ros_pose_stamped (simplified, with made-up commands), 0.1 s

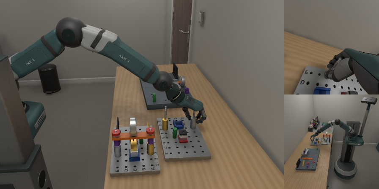R 78 -728 63, 26 -14 -96, -36 -93 4, 15, tips 18 34 124, 22 60 125, 4 67 126. Base. Camera -702 -476 596, 89 -4 -46, -6 -100 -2
pose: {position: {x: 0.0782, y: -0.7276, z: 0.0634}, orientation: {x: 0.973, y: -0.178, z: 0.140, w: 0.045}}
gripper: {position: 0.0150}
thumb: {thumb_x: 0.0178, thumb_y: 0.0337, thumb_z: 0.1239}
index: {index_x: 0.0222, index_y: 0.0600, index_z: 0.1251}
middle: {middle_x: 0.0037, middle_y: 0.0672, middle_z: 0.1261}
base: {forward: 0.0000, left: 0.0000, turn_left: 0.000}

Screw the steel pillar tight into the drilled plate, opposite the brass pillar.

pose: {position: {x: 0.0744, y: -0.7267, z: 0.0636}, orientation: {x: 0.987, y: -0.125, z: 0.096, w: 0.030}}
gripper: {position: 0.0237}
thumb: {thumb_x: 0.0168, thumb_y: 0.0275, thumb_z: 0.1239}
index: {index_x: 0.0222, index_y: 0.0657, index_z: 0.1250}
middle: {middle_x: 0.0043, middle_y: 0.0726, middle_z: 0.1261}
base: {forward: -0.0002, left: 0.0000, turn_left: -0.001}
